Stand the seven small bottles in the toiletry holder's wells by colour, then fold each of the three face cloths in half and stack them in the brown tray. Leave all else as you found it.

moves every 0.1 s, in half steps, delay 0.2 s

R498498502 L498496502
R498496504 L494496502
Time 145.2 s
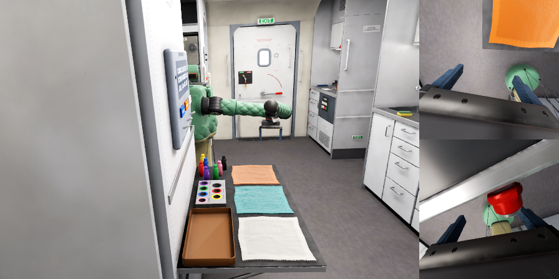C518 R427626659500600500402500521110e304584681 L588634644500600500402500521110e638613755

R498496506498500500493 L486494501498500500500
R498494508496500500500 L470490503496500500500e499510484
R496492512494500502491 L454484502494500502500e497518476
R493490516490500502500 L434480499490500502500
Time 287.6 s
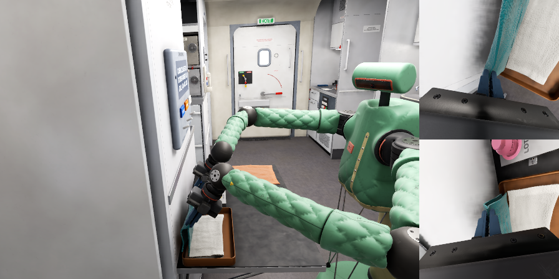C518 R474638494443582502582557497004e549584613 L472638441443582502582557497005e601601359

hold
hold
R502496504 L502496502
L502494504
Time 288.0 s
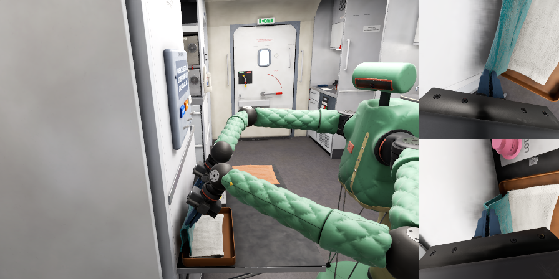C518 R474638495443582502582557497004e549584613 L472638441443582502582557497005e601601359

hold
hold
hold
R502496502500500502500
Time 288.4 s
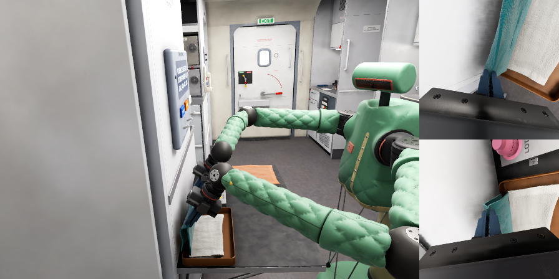C518 R474638495443582502582557497004e549584613 L472638441443582502582557497005e601601359

hold
hold
hold
hold
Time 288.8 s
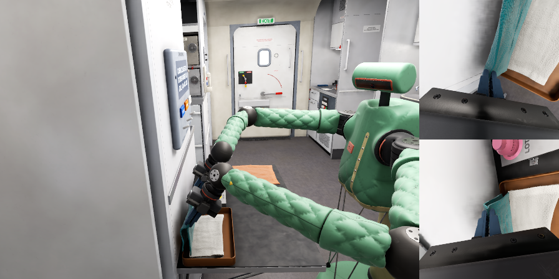C518 R474638495443582502582557497004e549584613 L472638441443582502582557497005e601601359

hold
hold
hold
hold
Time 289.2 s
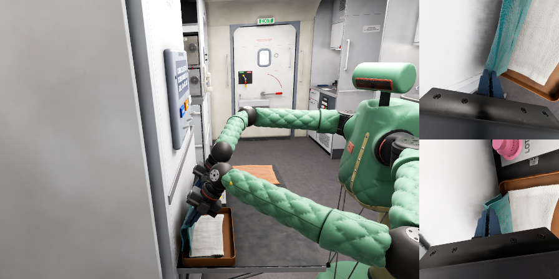C518 R474638495443582502582557497004e549584613 L472638441443582502582557497005e601601359

R504500502 L504500502
R506506502 L506506502
R510510504 L510510502
R514514505 L514512503
R518514503 L520514503
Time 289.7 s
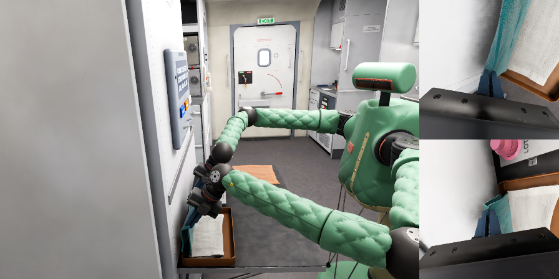C518 R475640495443582502582558497004e549585613 L474640441443582502582557497005e601602358

R524516501 L524514501
R526514501 L526514501
R526514501 L526512501
R526514503 L526512501
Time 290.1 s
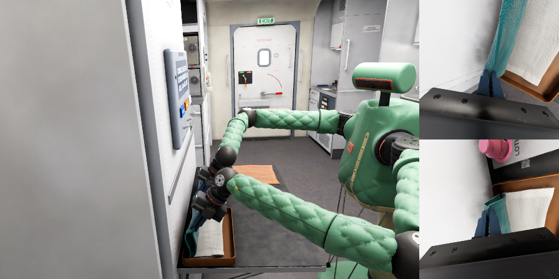C518 R480644495442582502582558497004e550587614 L478644441443582502582557497005e604603356

R526516503 L524514501
R526516501 L524516501
R524516501 L524516501
R524516503 L524516501
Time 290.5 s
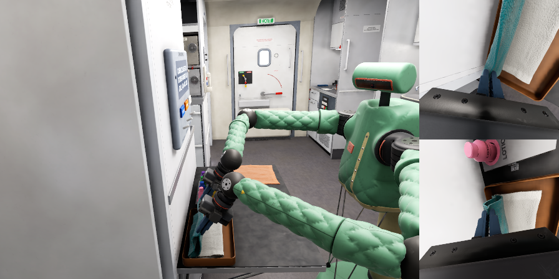C518 R485647495442582502582558497004e550589615 L483648441443582502582557497005e608604354

R524516503 L524516503
R522516501 L524516501
R522518501 L522516501
R524518501 L522518501
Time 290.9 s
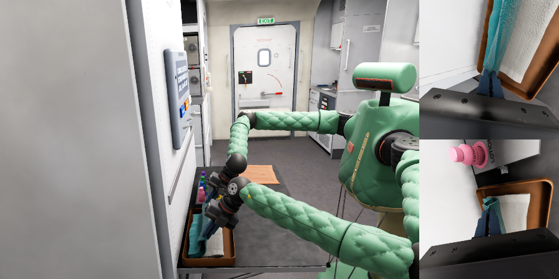C518 R489652495442582502582558497004e550591616 L488652441443582502582557497005e611606352

R524518501 L524518501
R522518501 L522518501e506504496
R522520501 L522518501
R522520503 L522518501
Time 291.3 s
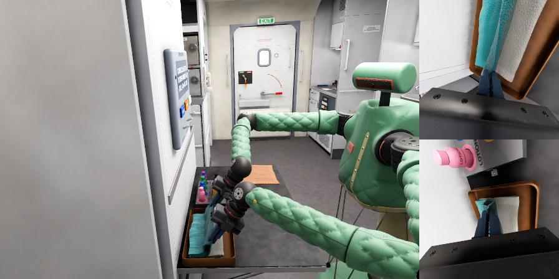C518 R495657494442582502582558497004e550593617 L493657441443582502582557497005e614607351

R520518503 L520518501
R518518501 L518518501
R518516501 L518516501
R516514501 L516514501
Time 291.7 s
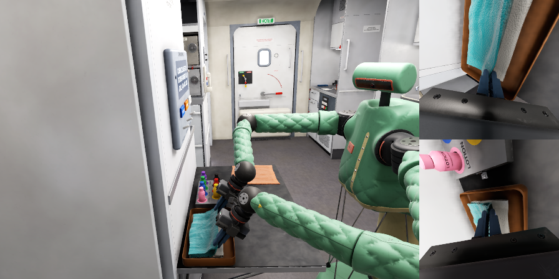C518 R499662494443582502582558497004e550596617 L497662440443582502582557497005e616608349

R512512502 L512512502
R510512502 L510510502
R508508502 L510508502
R508504500 L508504502
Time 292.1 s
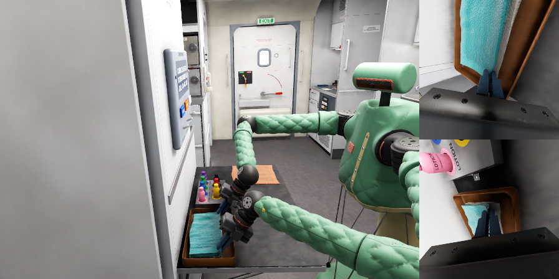C518 R501665494443582502582557497004e550598617 L499665440443582502582557497005e618609349

R506502502 L506502500
R504500502
hold
L502496502
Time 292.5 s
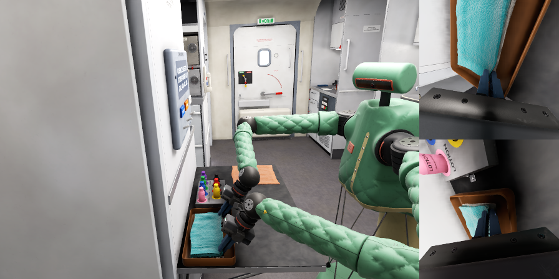C518 R501666494442582502582558497004e550599617 L500667440443582502582557497005e618609348

hold
R502496502500500500515 L502496502500500500515
hold
hold
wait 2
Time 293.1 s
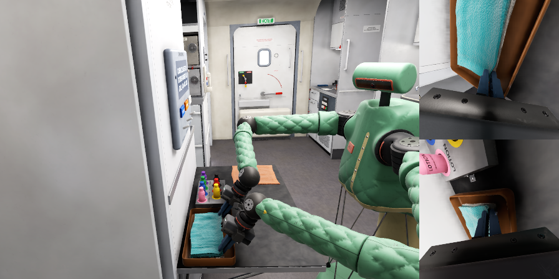C518 R501666494443582502582557497004e550599617 L500666440443582502582557497020e618609349

hold
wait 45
R506494502 L504492502
R508490502 L508488502
R510486500e498494492 L512486500
